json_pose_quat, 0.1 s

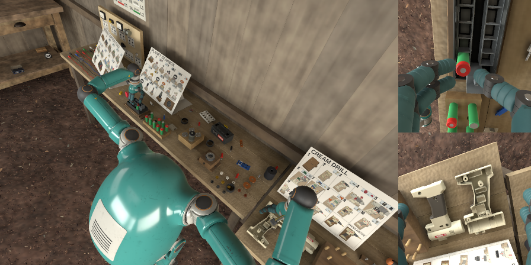R 257 -466 223, 0 0 -100, 27 96 0, 126, tips 0 -75 146, 12 74 147, -12 74 147. L 373 583 95, 0 -2 -100, 100 -1 0, 20, tips 0 19 146, 12 -18 147, -12 -18 147. Base. Camera -263 -408 1075, 55 41 -73, 68 -72 11
{"right": {"position": [0.257, -0.466, 0.223], "rotation": [0.001, -0.136, -0.991, -0.001], "gripper": 0.126, "thumb": [0.000, -0.075, 0.146], "index": [0.012, 0.074, 0.147], "middle": [-0.012, 0.074, 0.147]}, "left": {"position": [0.373, 0.583, 0.095], "rotation": [0.008, 0.710, 0.705, -0.006], "gripper": 0.020, "thumb": [0.000, 0.019, 0.146], "index": [0.012, -0.018, 0.147], "middle": [-0.012, -0.018, 0.147]}, "base": [0.000, 0.000, 0.000]}

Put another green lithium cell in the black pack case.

{"left": {"position": [0.378, 0.552, 0.112]}}
